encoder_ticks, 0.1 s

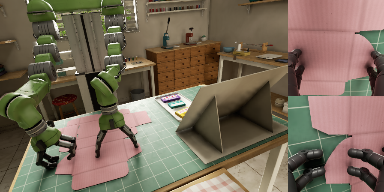R joints 0 48 9 34 160 110 55, 670 -126 6, 0 28 -96, 1 96 28, 41, tips 18 -29 130, 18 28 130, -18 28 130, -18 -28 130. L joints -12 56 -13 54 143 110 66, 685 73 16, 12 -1 -99, 0 100 -1, 126, tips 18 75 146, 18 -75 146, -18 -74 147, -18 74 147. Torso joints 728. Base. Camera 1206 88 453, -89 19 -41, 25 96 -9
2044,2593,2146,2439,3871,3304,2677,41,18,-29,130,18,28,130,-18,28,130,-18,-28,130,1911,2684,1902,2667,3678,3301,2803,126,18,75,146,18,-75,146,-18,-74,147,-18,74,147,728,0,0,2048

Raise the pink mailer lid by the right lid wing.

2043,2602,2130,2430,3892,3284,2684,39,18,-26,130,18,28,130,-18,28,130,-18,-28,130,1908,2685,1894,2650,3683,3274,2820,119,18,71,148,18,-69,149,-18,-74,147,-18,74,147,727,0,0,2048
